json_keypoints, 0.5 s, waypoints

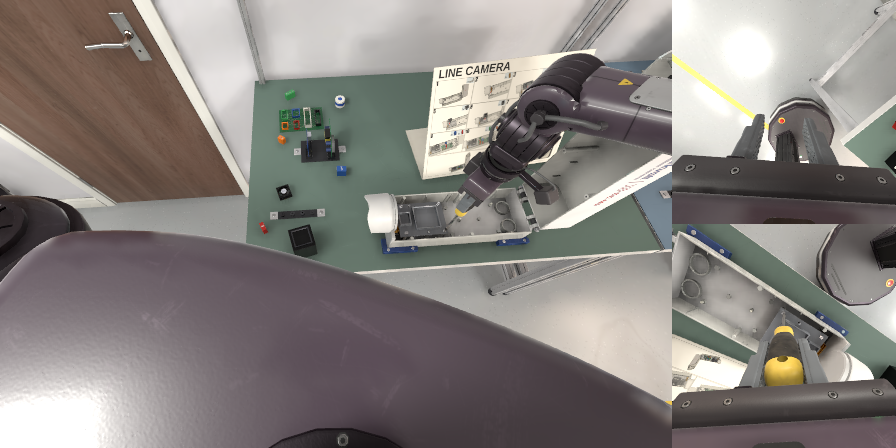R 487 -144 1052, 0 0 -100, -88 47 0, 31. L 108 539 1054, -1 0 -100, 87 -50 0, 44. Base. Head 20 66. Camera 110 23 1600, 38 14 -91, 34 -94 0
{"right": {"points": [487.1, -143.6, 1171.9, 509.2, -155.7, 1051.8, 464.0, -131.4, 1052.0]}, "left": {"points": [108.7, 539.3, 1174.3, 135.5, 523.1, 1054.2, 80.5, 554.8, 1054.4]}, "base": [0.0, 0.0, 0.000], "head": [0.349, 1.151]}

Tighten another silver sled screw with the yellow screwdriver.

{"right": {"points": [482.8, -144.4, 1172.5, 491.2, -138.8, 1052.6, 475.0, -150.4, 1052.5]}, "left": {"points": [108.7, 539.7, 1174.4, 135.8, 523.4, 1054.3, 80.7, 555.0, 1054.4]}, "base": [0.0, -0.3, 0.000]}
